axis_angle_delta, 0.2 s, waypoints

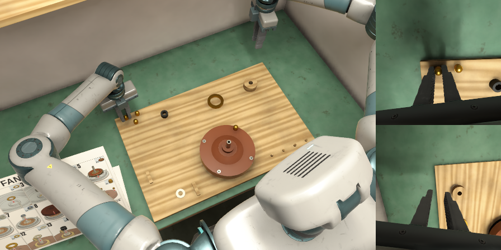R 680 -329 177, 0 0 -100, -98 22 0, 27. L 672 210 38, 0 0 -100, 11 -99 0, 16. Base. Camera 21 214 1128, 42 -16 -89, -41 -91 -3

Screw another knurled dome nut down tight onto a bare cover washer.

right position: -0.1 0.0 0.0
left position: -2.4 -1.5 3.1; rotation: -0.28 -0.96 0.00 0.1; gripper: 0.0
base: 0.0 0.0 0.0
